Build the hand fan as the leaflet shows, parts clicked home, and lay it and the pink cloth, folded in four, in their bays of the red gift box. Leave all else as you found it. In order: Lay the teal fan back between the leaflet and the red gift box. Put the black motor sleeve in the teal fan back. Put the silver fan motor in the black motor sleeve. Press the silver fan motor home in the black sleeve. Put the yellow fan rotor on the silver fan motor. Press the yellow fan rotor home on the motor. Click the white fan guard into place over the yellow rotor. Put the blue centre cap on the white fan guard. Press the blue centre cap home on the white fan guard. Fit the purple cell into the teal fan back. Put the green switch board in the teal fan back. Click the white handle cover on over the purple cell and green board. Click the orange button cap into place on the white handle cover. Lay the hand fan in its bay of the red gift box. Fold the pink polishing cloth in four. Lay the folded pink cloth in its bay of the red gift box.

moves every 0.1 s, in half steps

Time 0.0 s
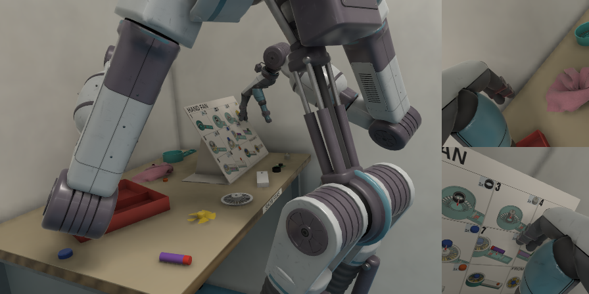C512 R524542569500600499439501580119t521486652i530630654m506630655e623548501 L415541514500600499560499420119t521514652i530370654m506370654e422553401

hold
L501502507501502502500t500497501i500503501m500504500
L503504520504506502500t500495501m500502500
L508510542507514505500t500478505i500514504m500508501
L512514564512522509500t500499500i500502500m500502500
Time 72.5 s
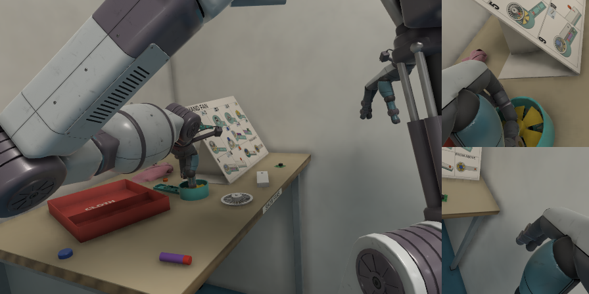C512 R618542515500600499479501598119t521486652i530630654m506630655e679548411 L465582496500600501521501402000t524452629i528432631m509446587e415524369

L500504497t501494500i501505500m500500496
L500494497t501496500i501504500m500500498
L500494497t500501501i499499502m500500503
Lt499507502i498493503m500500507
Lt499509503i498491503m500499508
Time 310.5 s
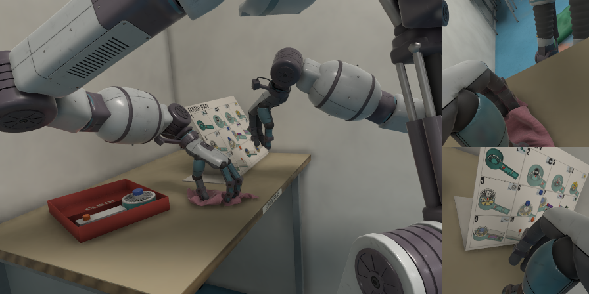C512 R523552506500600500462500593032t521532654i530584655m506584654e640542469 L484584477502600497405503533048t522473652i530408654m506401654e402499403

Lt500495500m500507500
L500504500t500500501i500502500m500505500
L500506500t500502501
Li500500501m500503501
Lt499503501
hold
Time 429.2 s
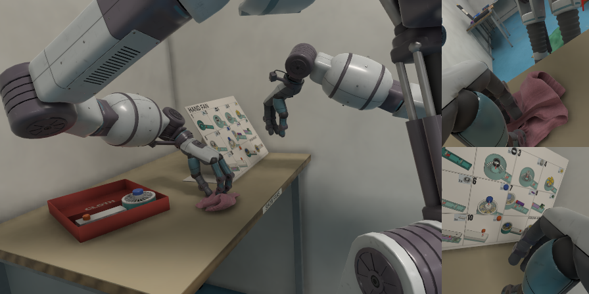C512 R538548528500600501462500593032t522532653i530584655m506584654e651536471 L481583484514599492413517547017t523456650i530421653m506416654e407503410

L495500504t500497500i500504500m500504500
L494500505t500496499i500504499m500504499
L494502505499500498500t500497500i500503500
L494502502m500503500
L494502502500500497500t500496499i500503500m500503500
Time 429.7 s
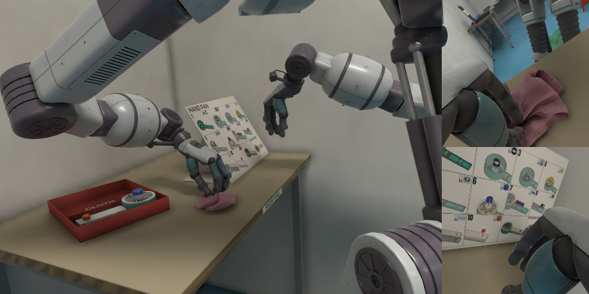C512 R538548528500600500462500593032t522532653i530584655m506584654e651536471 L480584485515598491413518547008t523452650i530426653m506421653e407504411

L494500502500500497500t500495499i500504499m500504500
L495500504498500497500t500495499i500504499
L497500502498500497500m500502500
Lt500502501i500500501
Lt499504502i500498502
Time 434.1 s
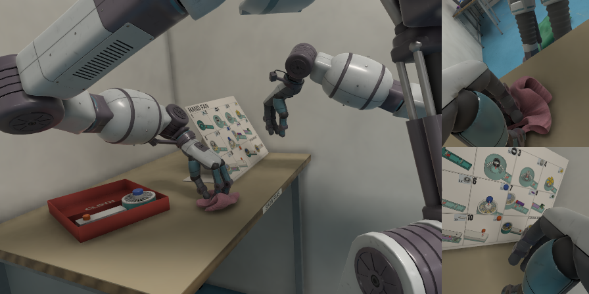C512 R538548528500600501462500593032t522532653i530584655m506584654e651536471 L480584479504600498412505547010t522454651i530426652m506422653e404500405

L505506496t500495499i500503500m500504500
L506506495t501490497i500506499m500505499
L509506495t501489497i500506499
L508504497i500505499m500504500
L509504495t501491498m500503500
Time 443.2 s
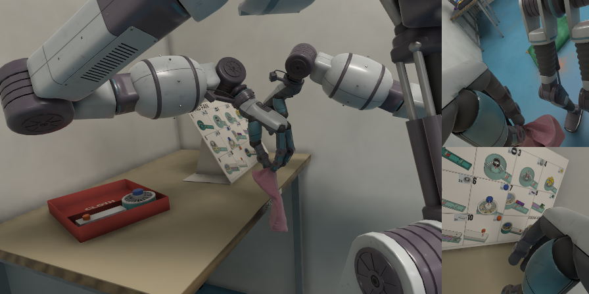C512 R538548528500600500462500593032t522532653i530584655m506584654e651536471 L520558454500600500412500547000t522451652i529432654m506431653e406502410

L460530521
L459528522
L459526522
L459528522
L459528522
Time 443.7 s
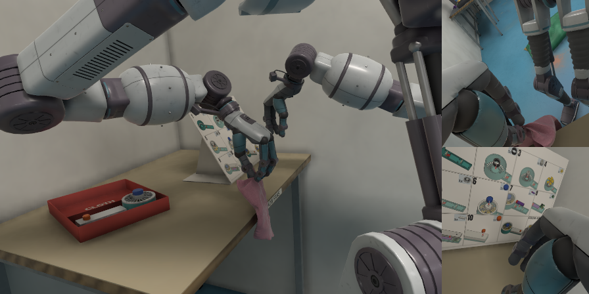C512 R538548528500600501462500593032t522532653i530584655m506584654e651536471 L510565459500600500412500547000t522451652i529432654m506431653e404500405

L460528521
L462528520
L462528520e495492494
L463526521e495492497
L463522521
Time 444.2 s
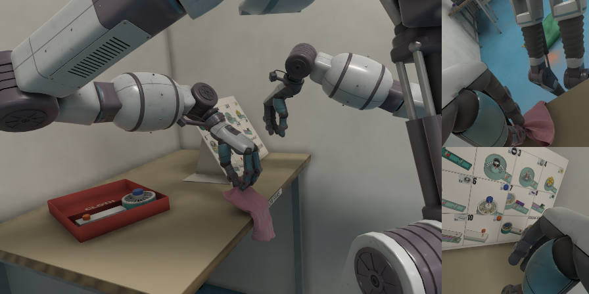C512 R538548528500600501462499593032t522532653i530584655m506584654e651536471 L500572465500600500412500547000t522451652i529432654m506431653e402498403

L466522519
L468516518
L468516518
L470514516
L470514516
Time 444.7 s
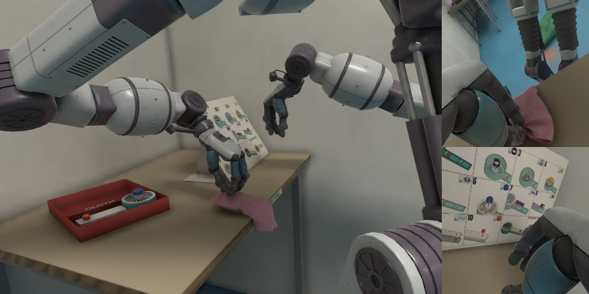C512 R538548528500600501462500593032t522532653i530584655m506584654e651536471 L492577469500600500412500547000t522451652i529432654m506431653e402498402

L471512515
L473512514
L480510510
L486506508
hold
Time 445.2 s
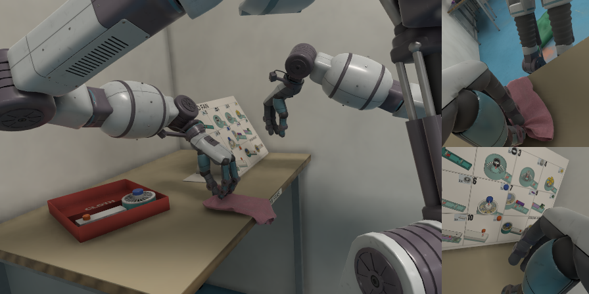C512 R538548528500600501462500593032t522532653i530584655m506584654e651536471 L486579472500600500412500547000t522451652i529432654m506431653e402498402

hold
hold
hold
hold
L496504501
L491506505
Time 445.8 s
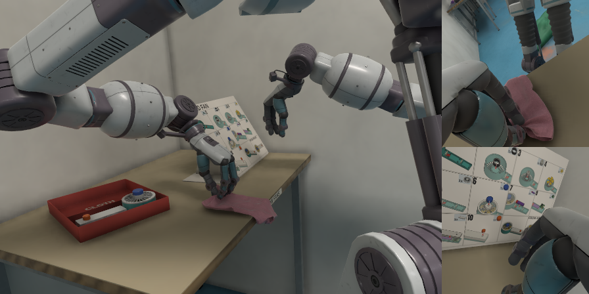C512 R538548528500600501462500593032t522532653i530584655m506584654e651536471 L485580472500600500412500547000t522451652i529432654m506431653e402498402

L485510507500498500500
L483510508
L482512506
L483510508
L488508507
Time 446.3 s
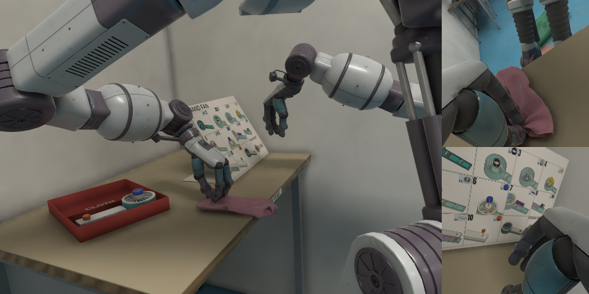C512 R538548528500600501462500593032t522532653i530584655m506584654e651536471 L481583474500600500411500546000t522451652i529432654m506431653e402498402

L494504505
L497502502
hold
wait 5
L500502500
L500504500
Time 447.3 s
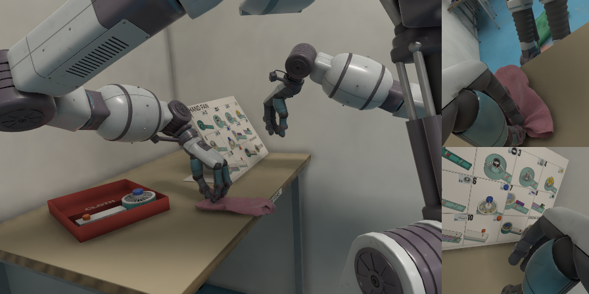C512 R538548528500600501462500593032t522532653i530584655m506584654e651536471 L480583475500600500411500547000t522451652i529432654m506431653e402498402

hold
Lt501487496i500509497m500503499
L496498501t500494499i500504499m500501500
L494498502t499505501i500496501m500495501
L492498503t499507501i500495501m500496501
L495500504t499508501m500496501
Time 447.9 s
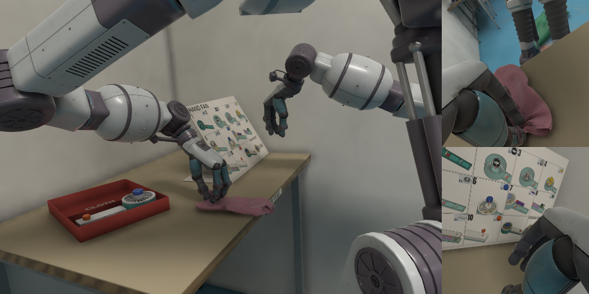C512 R538548528500600501462500593032t522532653i530584655m506584654e651536471 L480583475500600500411500547003t522452653i530430654m506429654e402498402

L494500505t500504500i500497500
L494500505t500503500i500498500m500498500
L492498503i500498500
L494500502t500502500i500498500m500498500
L494500502i500498500
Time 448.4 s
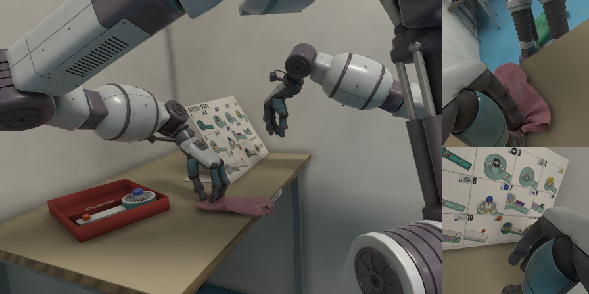C512 R538548528500600501462500593032t522532653i530584655m506584654e651536471 L478583476500600500411500546014t521459653i530425655m506425655e402498402

L495500504t500503500i500498500m500497500
L495500504i500498500
L495500504t501503500i500498500m500497500
L494500502t501501500i500498500
L494500502t500502500i500497500m500497500
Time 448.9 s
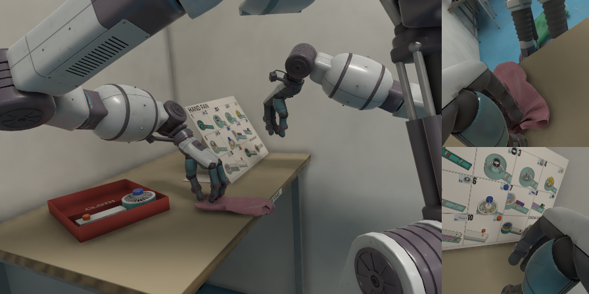C512 R538548528500600501462500593032t522532653i530584655m506584654e651536471 L476583477500600500411500547021t521463653i530421655m506421655e402498402

L494500502t500505500i500495500m500495500
Lt500509500i500492500m500492500
Lt500511500i500490500m500490500
hold
Lt500504500
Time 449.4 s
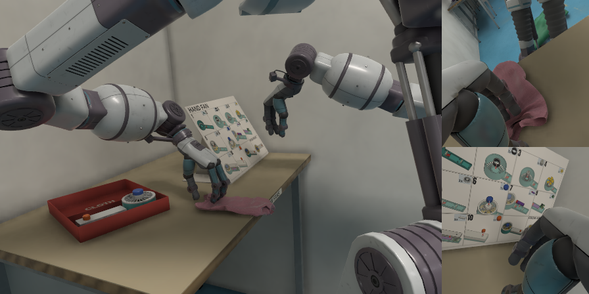C512 R538548528500600501462500593032t522532653i530584655m506584654e651536471 L476583477500600500411500547044t521474653i530410655m506410655e402498402

hold
L500498500
L500492500
L502484499
L508476497501500502500
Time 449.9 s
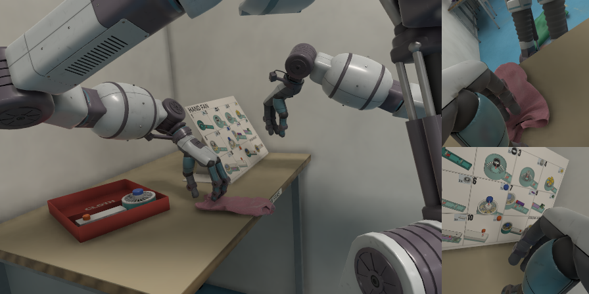C512 R538548528500600500462500593032t522532653i530584655m506584654e651536471 L476581477500600500411500546046t521475653i530409655m506409655e401497402

L517476492502500503500t500496500i500503500m500503500
L527480486502500506500t500493500i500506500m500507500
L534488481503500508500t500490500i500509500m500509500
L538492480505500509500t500489500i500510500m500510500
L538496480505500509500t500489500i500511500m500511500
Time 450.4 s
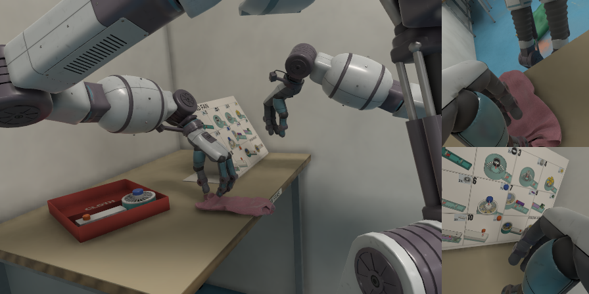C512 R538548528500600500462500593032t522532653i530584655m506584654e651536471 L483577473493600503412492546023t521463653i530420655m506420655e401496401

L533500484503500508500t500495500i500506500m500506500
L526504487504500505500t500497500i500505500m500505500
L515504493t500499499i500503499m500502499
L505504496t501492498i500507498m500504498
Lt500501500i500501500m500501500
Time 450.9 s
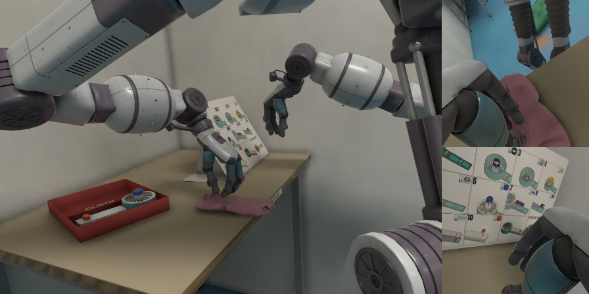C512 R538548528500600501462500593032t522532653i530584655m506584654e651536471 L487578471490599506412489546007t522456652i530429654m506428654e402498402

Lt500496499i500503499m500502499
Lt501490497i500506498m500504499
Lt500501500i500499500m499500500
Lt500499500i500501500m500501500
L500502500t499506502i500495502m500497501
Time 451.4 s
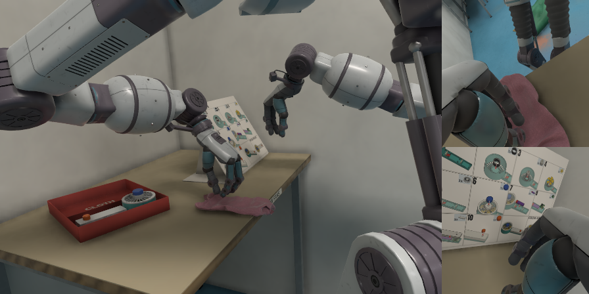C512 R538548528500600501462500593032t522532653i530584655m506584654e651536471 L487578471490599506412489546003t522453652i530431653m506429654e402498402

L502514499
L502524499
L502528499
L501522502
L501514502
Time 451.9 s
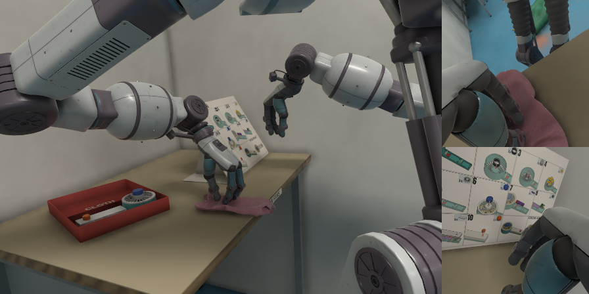C512 R538548528500600501462500593032t522532653i530584655m506584654e651536471 L488583471490599505412489546009t521456653i530427655m506427654e403500402

L498508501t500503500i500498500m500498500
L496504501499500498500i500497500m500497500
L494502502i500498500m500498500
L492500503498500497500t500504500i500495500m500496500
L492500503t500502500m500498500
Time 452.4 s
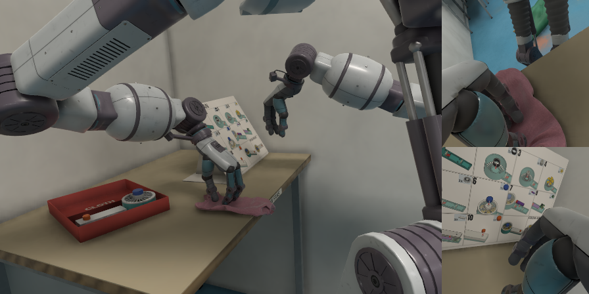C512 R538548528500600501462500593032t522532653i530584655m506584654e651536471 L487584471492600504412491546015t521460653i530424655m506424654e403500402

L492500503498500497500t500505500i500493500m500495500
L495500504t500502500i500497500m500498500
L495500504499500498500t500505500i500495500m500495500
L495500504t500503500i500498500m500498500
L492500503499500498500t500506500i500495500m500495500
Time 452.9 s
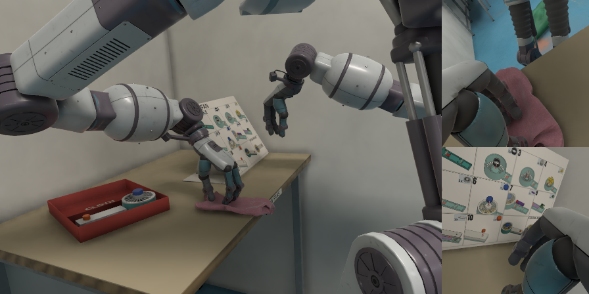C512 R538548528500600501462500593032t522532653i530584655m506584654e651536471 L486584472493600503412493547027t521465653i530417654m506418654e403500402

L492500503t501504501i500498500m500498500
L492502503500500497500t501507501i500496500m500495500
L494502502500500497500t501505501i500498500m500498500
L494500502498500497500t500508500i500495500m500495500
L495500504t500504500i500498500m500499500
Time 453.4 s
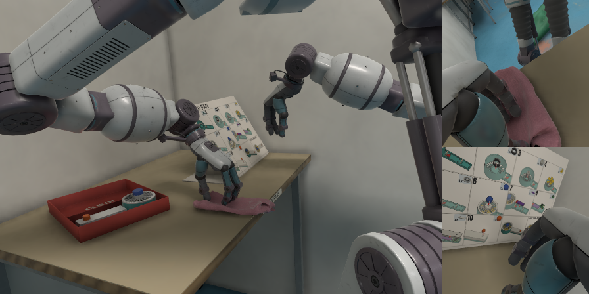C512 R538548528500600501462500593032t522532653i530584655m506584654e651536471 L484584473496600502412496547041t522474653i530412654m506412654e402500401

L494502505499500498500t500506500i500495500m500496500
L492502503t500501500i500498500m500498500
L492500503499500498500t500503500i500495500m500495500
L494500502t500502500i500498500m500498500
L495500504500500497500t500506500i500495500m500495500
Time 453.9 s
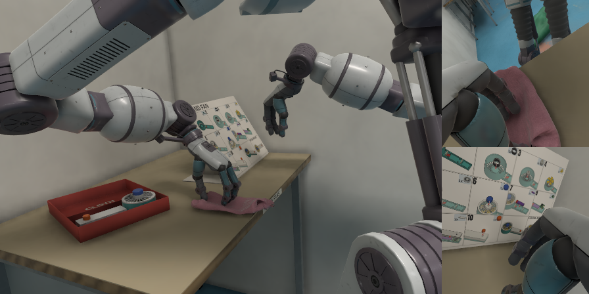C512 R538548528500600501462500593032t522532653i530584655m506584654e651536471 L482584474497600501412497547049t521477653i530407654m506408654e403500402

L495500504t500504500i500498500m500498500
L492500503499500498500t500506500i500496500m500496500
L492502503t500502500i500499500m500499500
L494502505t500504500i500496500m500496500
L495500504t500501500i500498500m500498500
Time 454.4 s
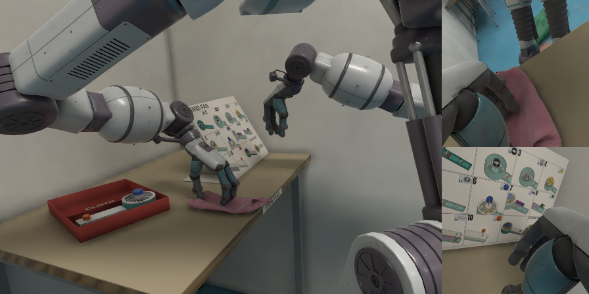C512 R538548528500600501462500593032t522532653i530584655m506584654e651536471 L481584475498600501412498547058t521481653i530403654m506403654e402500402

L494500502t500505500i500495500m500495500
L494500502t500509500i500493500m500493500e497492502
Lt500511500i500492500m500492500
Lt500510499
Lt500504500
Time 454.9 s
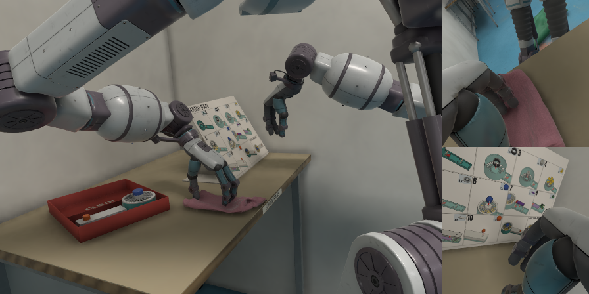C512 R538548528500600501462500593032t522532653i530584655m506584654e651536471 L480584475498600501412498547079t521493653i530394654m506394654e402499402

Lt500499500
hold
Lt500498500
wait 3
L500502500501500502500
L502504499
L502506499501500502500
hold
L500504500
Lt500502500i500497500m501496500
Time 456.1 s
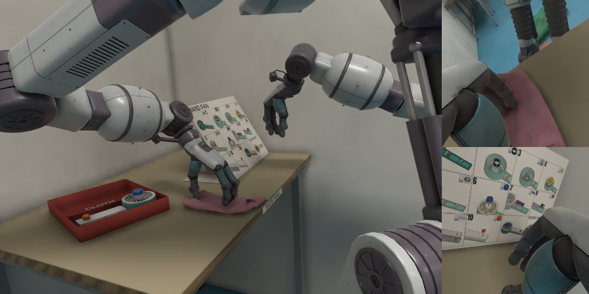C512 R538548528500600500462500593032t522532653i530584655m506584654e651536471 L480584475498600501412497547077t521492653i530394654m506394654e402499402

L502504499i500496501m501495501
L505504496
L508504497t500503500i500494500m500493501
L508504497t500502500m500494500
L508504497t500505500i500492499m500491500
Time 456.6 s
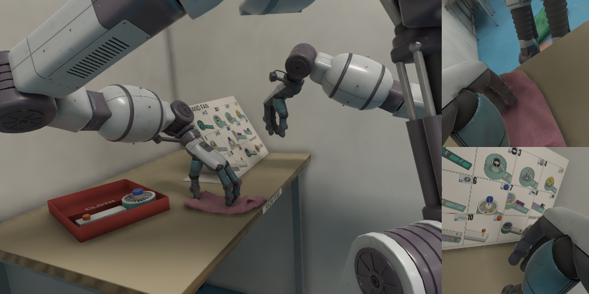C512 R538548528500600500462500593032t522532653i530584655m506584654e651536471 L481584475498600501412498547085t521494653i530388655m506389654e402499402

L505504496t500502500i500498500m499494500
L505504496t501505500i500497500m499491500
L505504496t501502500i500501500
L508504497t500505500i500497500m500490500
L506504498t500502500i500499500m500494501
